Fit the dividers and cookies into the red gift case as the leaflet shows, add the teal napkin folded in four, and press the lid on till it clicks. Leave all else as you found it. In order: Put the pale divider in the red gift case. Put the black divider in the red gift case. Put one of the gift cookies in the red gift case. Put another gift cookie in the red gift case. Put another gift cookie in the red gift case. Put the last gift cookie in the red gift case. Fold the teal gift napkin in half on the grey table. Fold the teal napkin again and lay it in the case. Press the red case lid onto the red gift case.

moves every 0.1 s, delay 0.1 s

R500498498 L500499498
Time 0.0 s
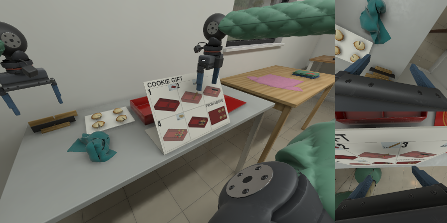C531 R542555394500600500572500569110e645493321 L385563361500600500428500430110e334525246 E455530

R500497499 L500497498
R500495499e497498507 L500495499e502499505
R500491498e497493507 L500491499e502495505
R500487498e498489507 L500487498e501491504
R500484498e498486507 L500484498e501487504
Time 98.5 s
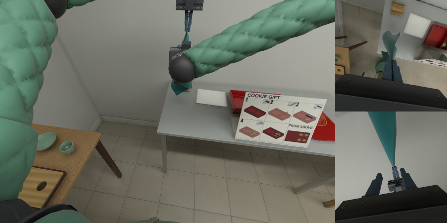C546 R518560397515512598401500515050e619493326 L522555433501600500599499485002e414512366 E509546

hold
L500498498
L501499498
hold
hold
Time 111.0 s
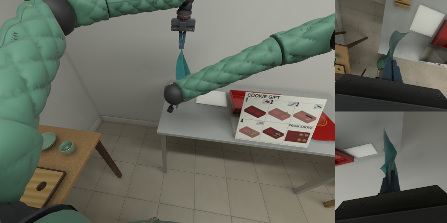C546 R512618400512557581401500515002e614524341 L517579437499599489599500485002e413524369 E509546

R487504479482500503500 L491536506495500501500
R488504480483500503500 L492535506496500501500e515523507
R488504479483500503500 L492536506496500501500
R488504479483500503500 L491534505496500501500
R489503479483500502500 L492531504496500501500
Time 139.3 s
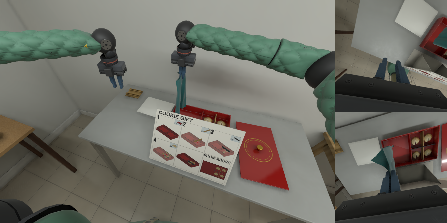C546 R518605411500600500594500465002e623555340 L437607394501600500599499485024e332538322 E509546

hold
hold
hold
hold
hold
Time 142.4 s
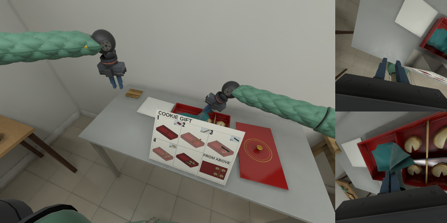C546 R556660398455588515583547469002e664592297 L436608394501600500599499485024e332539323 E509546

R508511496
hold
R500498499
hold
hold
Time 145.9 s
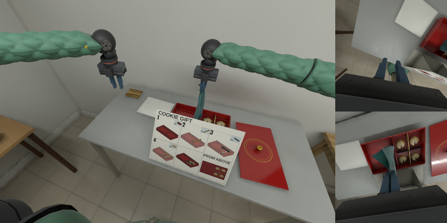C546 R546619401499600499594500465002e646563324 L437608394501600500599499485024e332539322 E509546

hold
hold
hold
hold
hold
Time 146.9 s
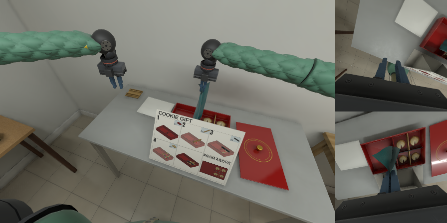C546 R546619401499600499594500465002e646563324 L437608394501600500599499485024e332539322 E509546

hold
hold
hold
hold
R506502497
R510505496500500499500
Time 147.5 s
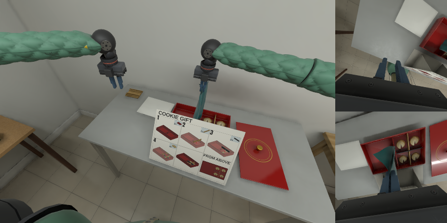C546 R546620401499600499594500465002e646563324 L437608394501600500599499485024e332539322 E509546

R504506498499500498500
R494507502498500496500
R486507505498500495500
R482507506499500494500
R479507507499500494500
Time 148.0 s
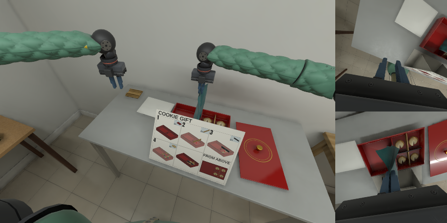C546 R543624403505600496593494465002e643564327 L436608394501600500599499485024e332539322 E509546

R478509507498500494500
R477511507497500493500e461503525
R476513507497500493500e460502524
R475515508498500493500
R475518508498500493500
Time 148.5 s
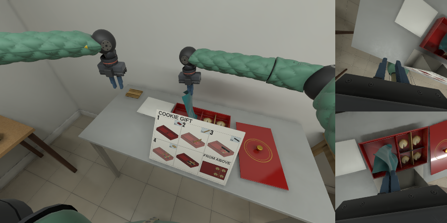C546 R530632408518598491592479466002e623565340 L437608394501600500599499485024e332539322 E509546

R474522508498500492500
R474523509497500491500
R474525508497500490500
R475525508497500491500e444511518
R477527508498500492500
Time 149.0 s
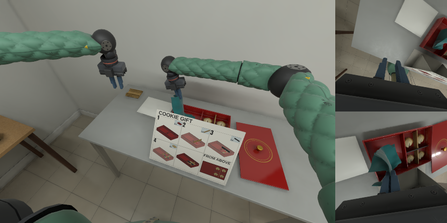C546 R517644412533593485587464467002e604569348 L437608393501600500599499485024e333539322 E509546

R477528508498499493500
R479529506498499493500
R480528506499500494500
R483525505
R487521503500500499500
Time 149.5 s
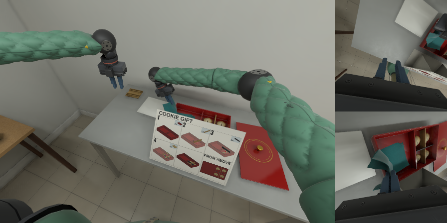C546 R504661417544588481582452469002e578579353 L437608393501600500599499485024e333539322 E509546

R494511501
hold
R501499499
hold
hold
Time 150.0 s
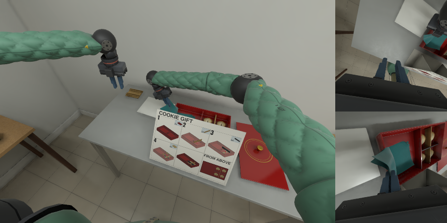C546 R502665418544588481582452469002e575581353 L438608393501600500599499485024e333538322 E509546

hold
hold
hold
R508496495503499507500e513500499
R515495492506499513500e538499494
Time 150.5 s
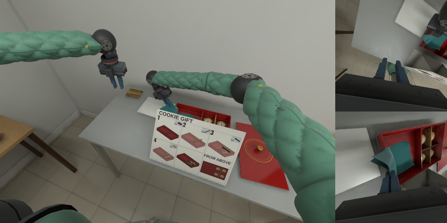C546 R503664417541589483584455469002e580580352 L438608393501600500599499485024e334538322 E509546

R521495492507500516500
R521496491507500517500
R521498491507500517500
R523501490507500518500
R524504490506500518500
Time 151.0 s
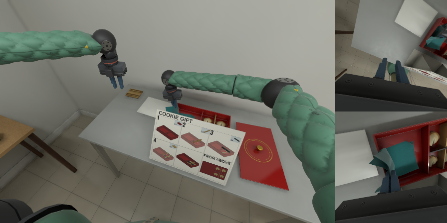C546 R513664413512599496593487465002e609583344 L437608393501600500599499485024e333539322 E509546

R525506490506500517500e546518474
R524509491506500516500e541517474
R523512491506500516500e538520472
R521514491505500516500e534522471
R519515492505500514500
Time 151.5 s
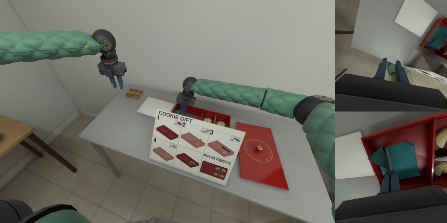C546 R524669409485599506592516465002e630589331 L437608394501600500599499485024e332539322 E509546

R518517493505500513500
R515517493504500511500
R514517494503500508500
R512516495502500506500
R509515496502500505500
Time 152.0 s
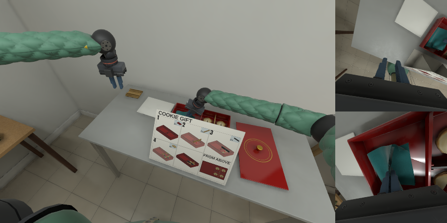C546 R532678407466593513587536467002e643599317 L436608394501600500599499485024e332539322 E509546

R508516496502500504500
R508515496502500504500
R508514496502500504500
R506508498
hold
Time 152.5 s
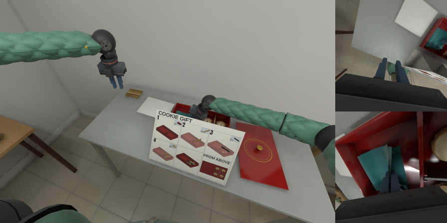C546 R536687405459590516584543469002e647605311 L437608394501600500599499485024e332539323 E509546

hold
hold
hold
hold
R495497500500500500522e491499509
R492493501
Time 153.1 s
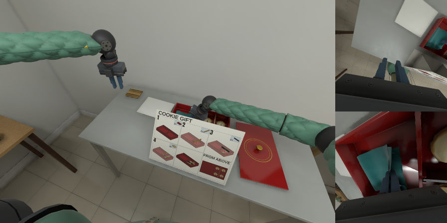C546 R537687405459590516584544469003e647606310 L436608394501600500599499485024e332539323 E509546

R498485500
R506477496
R512471494
R514469494
R516465493e511483498
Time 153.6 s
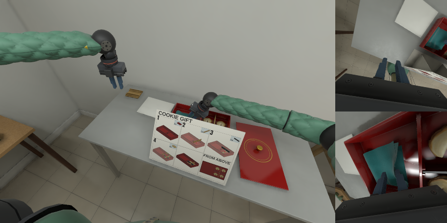C546 R538677404459590516584544469025e651600309 L437608394501600500599499485024e332539322 E509546

R517461492499500499504
R516460494498500497500
R515463495497500494510
R512469496496500489500
R512474496494500484509
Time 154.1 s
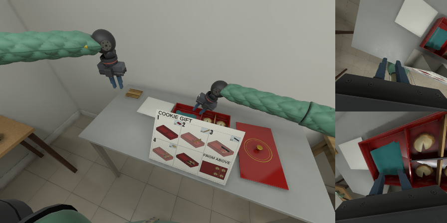C546 R545659402464592514586539468038e657590308 L436607394501600500599499485024e332539323 E509546

R511476496493500482500e484472526
R510476496493500483508
R510474497494500484500
R510477496495500485500
R507485497497500491500
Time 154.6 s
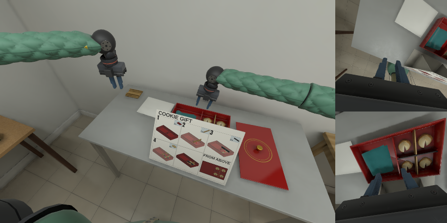C546 R551646400492600503593509465055e652576317 L436608394501600500599499485024e332539322 E509546

R503495498498500497500
hold
hold
hold
hold
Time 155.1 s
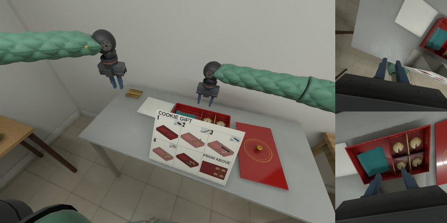C546 R552643400500600500594500465055e650573319 L437608394501600500599499485024e332539323 E509546

hold
R500499499
R500499499
hold
hold
R517502489500490500500
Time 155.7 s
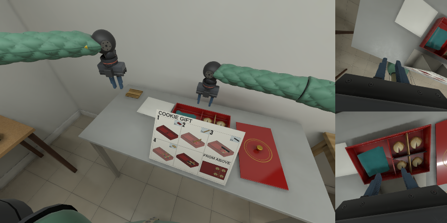C546 R552643400500600500594500465055e650573320 L437608394501600500599499485024e332539322 E509546

R534506478500480500500
R545508472500476500500e530497470
R546508471500475500500
R546508472500474500500
R546508472500473500500
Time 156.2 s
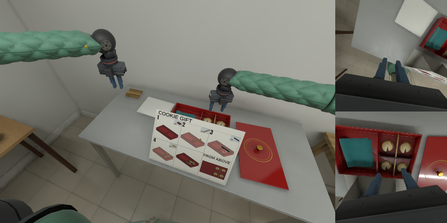C546 R571647388500600500600500502055e662571307 L436607394501600500599499485024e332539323 E509546

R546508471500473500500e525497464
R546509471500474500500e524496463
R546509471500474500500e522496463
R545509472500474500500
R546508472500474499500
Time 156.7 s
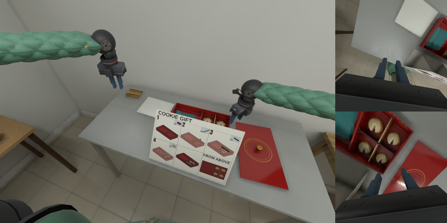C546 R595652374500600501587500549055e678569284 L436608394501600500599499485024e331539323 E509546

R545508472499474499500
R546508471499474500500
R546508471500474500500e514495461
R545508472500474500500e512493463
R542507474500475500500e509493468
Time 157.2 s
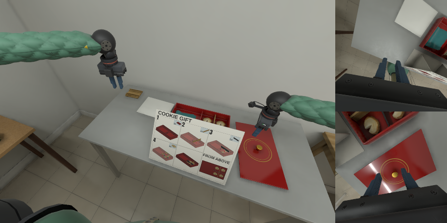C546 R619657359500600500554500584055e687567260 L436608394501600500599500485024e331539323 E509546

R537507477500479500500
R527505482500484499500
R515502490500491499500
hold
hold
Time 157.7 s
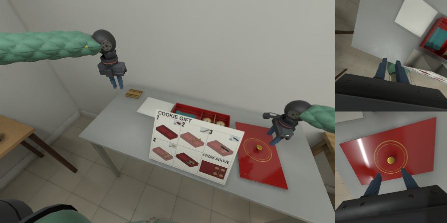C546 R634661350500600500527500596055e691564245 L436608395500600500599500485024e331539324 E509546

R498498499500500500500
R498500499500500500497
R496514500
R494529501500500500495
R494539502
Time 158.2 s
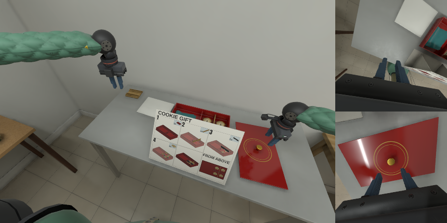C546 R633665351500600500527500596050e691565246 L436608395500600500599500485024e331539324 E509546

R494542502
R495537501
R497530499e494511518
R499523499
R499520499
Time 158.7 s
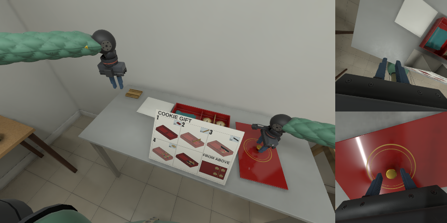C546 R631685351500600500527500596050e688572253 L436608394500600500599500485024e331539323 E509546

R499511498
R500503499
hold
R500498499500500500460
R499498499500500500460
R499498499500500500460
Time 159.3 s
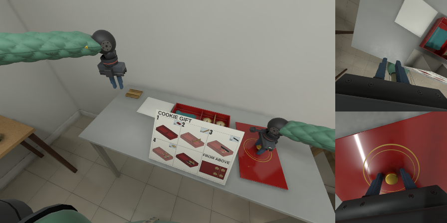C546 R631690351500600500527500596050e688574255 L436608394500600500599500485024e331539323 E509546

R499498499500500500461
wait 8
R499498500
R499497500
hold
hold
R499478499
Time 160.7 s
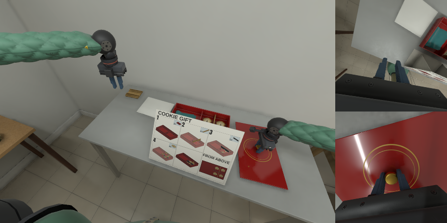C546 R631689352500600500527500596031e688574255 L436608394500600500599500485024e331539323 E509546

R499458499
R499446501
R497446505500498500500e502484500
R491454520500491500500
R483469535500484500500
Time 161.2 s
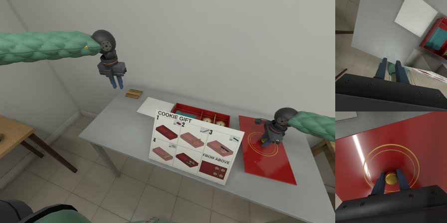C546 R630670352500600500526500597031e689568250 L436608394500600500599500485024e331539323 E509546

R471484539500480499500
R462492533501478499500
R454495529501475500500e481504551
R451496525500472500500
R449496524500472500500
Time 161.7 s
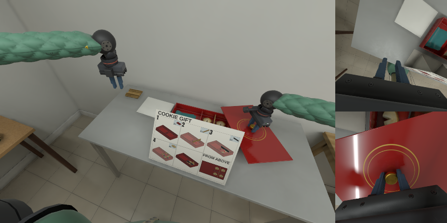C546 R615662370500600500488500599031e683568270 L436608394500600500599500485024e331539323 E509546

R449496523501475500500
R450497524501477500500e472505549
R449498524500476500500e469504550
R451497524500476500500e467505548
R451498523500476500500e466506545
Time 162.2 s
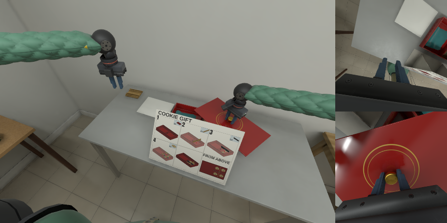C546 R588662384500600500442501581031e671570295 L436608394500600500599500485024e331539323 E509546

R449497523501476501500e463505545
R451498522501477501500e462505542
R451500522501476500500e460506541
R457504519500477500500e460509537
R472511512500486500500e470513525
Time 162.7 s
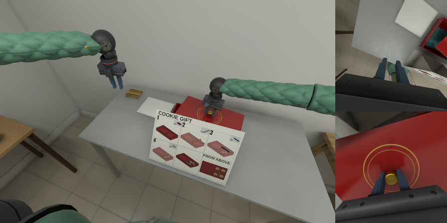C546 R561662397500600500411500546031e653572317 L436608394501600500599499485024e332539322 E509546

R488515506e482514513
R499510500e491509506
hold
hold
R500497499
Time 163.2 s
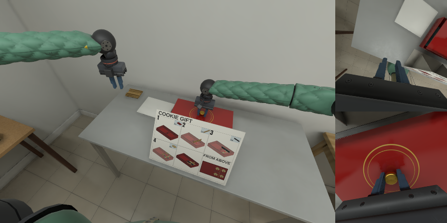C546 R553668400500600500406500535031e646575322 L437608393500600500599500485024e332539322 E509546

hold
R499501499501500499500
R499505498502500499500
R499507497502500499500
R500506497502500499500
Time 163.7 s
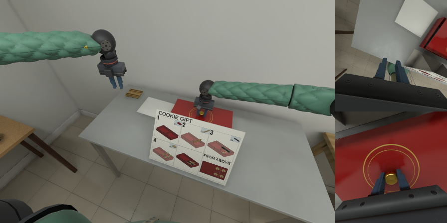C546 R553669400501600501406501535031e646575323 L436608394501600500599499485024e332539322 E509546

R500506497
R500507498
R499504499
R497500500
R497499500
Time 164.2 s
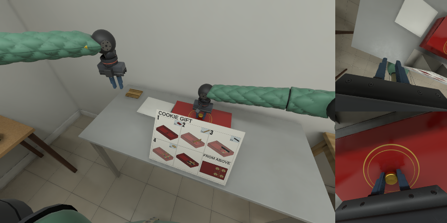C546 R552674400502600503406501535031e644578323 L436608394501600500599499485024e332539322 E509546

R499500499501500501500
R500499496
R499498494
R500499496498500501500
R501502498496500502500
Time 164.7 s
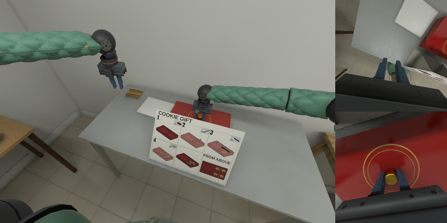C546 R551674399501600504406500535031e645578323 L436608394501600500599499485024e332539322 E509546

R502503499
R502502500
hold
hold
hold
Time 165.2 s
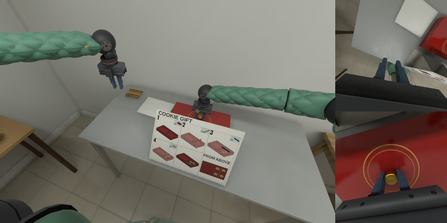C546 R551676399500600500406500535031e645580323 L437608394501600500599499485024e332539323 E509546

R502504499
R502507499
R502510499
R502511499
R502512499
R502511499
